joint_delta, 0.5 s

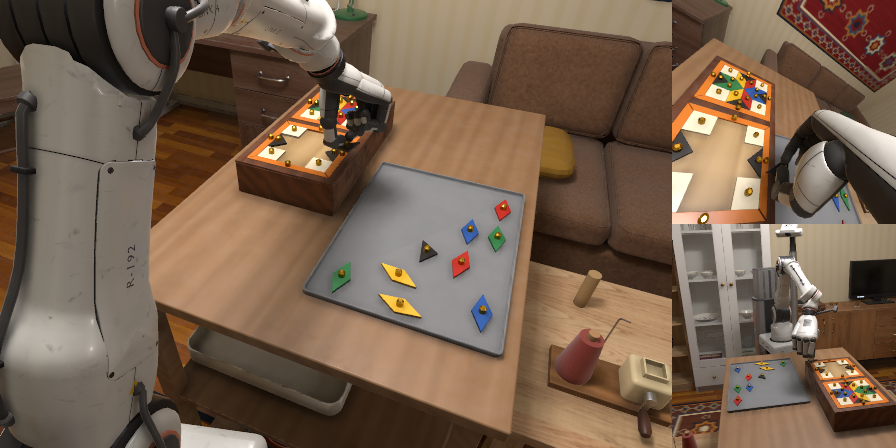R joints 9 20 92 -40 45 35, 724 -150 122, 0 0 -100, 78 -62 0, 0, tips 25 51 155, 26 78 157, 9 62 100, -14 58 89, -30 56 80. Torso joints 342. Base. Camera -87 -218 578, 77 8 -63, 13 -99 3

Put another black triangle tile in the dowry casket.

R410661251337774665500t500502499i500498499m500500500r500500500l500500500 B500500500
